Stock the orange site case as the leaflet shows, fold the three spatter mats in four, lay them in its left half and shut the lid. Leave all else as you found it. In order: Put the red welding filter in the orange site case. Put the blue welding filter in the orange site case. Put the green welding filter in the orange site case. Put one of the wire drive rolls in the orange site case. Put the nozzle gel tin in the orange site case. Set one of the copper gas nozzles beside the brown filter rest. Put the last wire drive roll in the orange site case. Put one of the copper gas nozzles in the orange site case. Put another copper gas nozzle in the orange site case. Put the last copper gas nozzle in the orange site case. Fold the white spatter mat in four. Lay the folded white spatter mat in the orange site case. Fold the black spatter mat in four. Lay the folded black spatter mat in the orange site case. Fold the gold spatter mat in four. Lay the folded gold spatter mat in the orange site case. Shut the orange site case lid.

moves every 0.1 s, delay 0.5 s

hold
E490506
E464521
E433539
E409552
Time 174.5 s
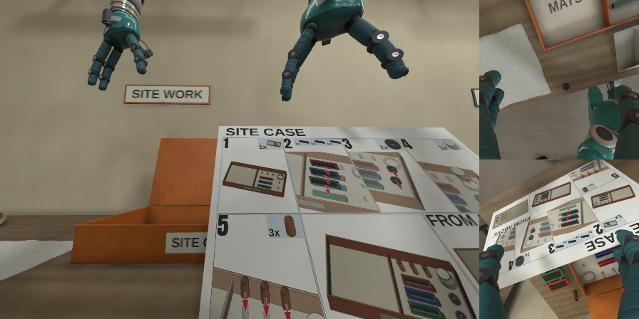C492 R537461304500600500406500535126t500425646i512574647m488574647e590424256 L428438333500600500593500464126t500575645i512426647m488426647e404416272 E520492

E405555
E423544
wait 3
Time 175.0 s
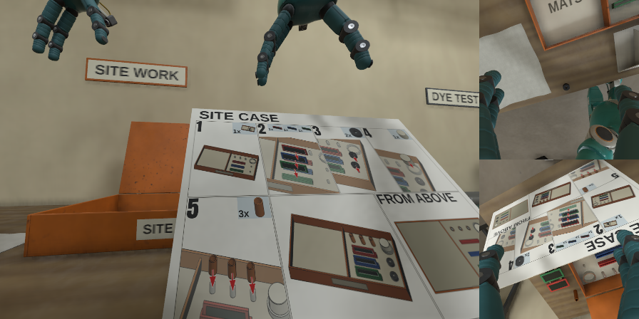C498 R523458308500600500402500519126t500425646i512574647m488574647e583421270 L410436318500600500598500481126t500575645i512426647m488426647e397414254 E511497

hold
hold
hold
hold
R500499500 L500499500
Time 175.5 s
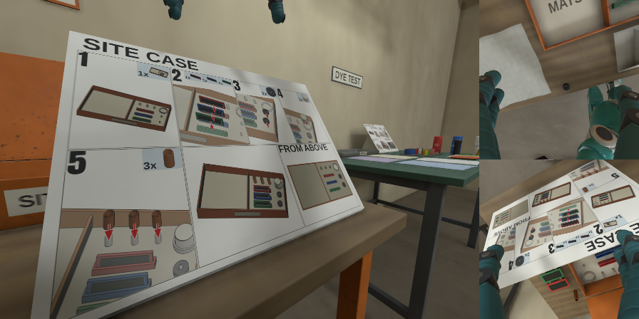C508 R495453311500600500401500487126t500425646i512574647m488574647e564416293 L385431284500600500599500513126t500575645i512426647m488426647e393409220 E492508

R500493499e498505507 L500493499e501494498
R500485498501500500500e496506512 L500486498501500500500e501486497
R500479499e495500510 L501479498e501480497
R500474498e493494506 L501474498e503477499
R500470498501500500500e492490503 L500470498501500500500e505475500
R500476499e494487500 L500475499e503476498
R500478499e496485498 L500478499e503476497
R500478499e496483496 L500478499e504475496
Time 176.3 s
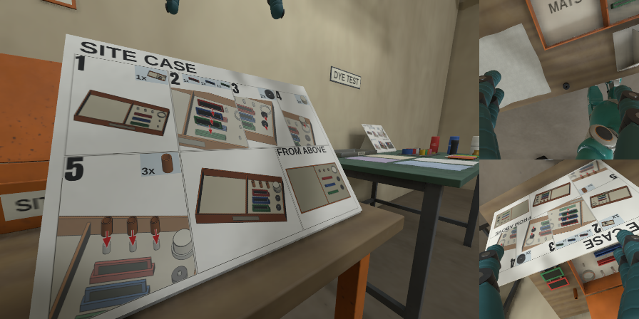C508 R495453310500600501401500487126t500425646i512574647m488574647e563419296 L385430283500600500599500513126t500575645i512426647m488426647e393408219 E492508

R500478499e498481494 L501478499e504474496
R500477499501499500500e498479491 L501477499501500500500e505474496
R500478499e498478489 L500478499e504477497
R500481500500500500500e498481489 L500482500e501481500
R499484501e497482488 L500484502e498486503
